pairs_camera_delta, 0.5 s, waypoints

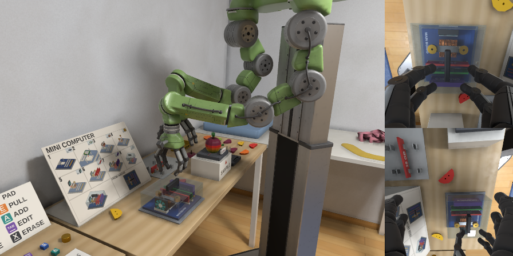R -66 50 1248, -1 96 28, 88 15 -46, 126, tips 18 -82 141, 18 82 142, -18 82 142, -18 -82 142. L -78 157 1107, -1 96 27, -88 -14 46, 52, tips 18 39 147, 18 -29 147, -18 -29 147, -18 29 147. Base. Camera 616, 1 -96 -28

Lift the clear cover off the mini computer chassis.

R: position x=+2 y=+0 z=+0 rotation rx=+0.0 ry=+0.6 rz=+0.2 thumb thumb_x=+0 thumb_y=+0 thumb_z=+0 index index_x=+0 index_y=+0 index_z=+0 middle middle_x=+0 middle_y=+0 middle_z=+0 ring ring_x=+0 ring_y=+0 ring_z=+0 | L: position x=+2 y=+0 z=+0 rotation rx=+0.2 ry=+0.6 rz=+0.2 grip=-44 thumb thumb_x=+0 thumb_y=-20 thumb_z=-3 index index_x=+0 index_y=+19 index_z=-6 middle middle_x=+0 middle_y=+19 middle_z=-6 ring ring_x=+0 ring_y=-19 ring_z=-6 | base forward=+0 left=+0 turn_left=+0.0
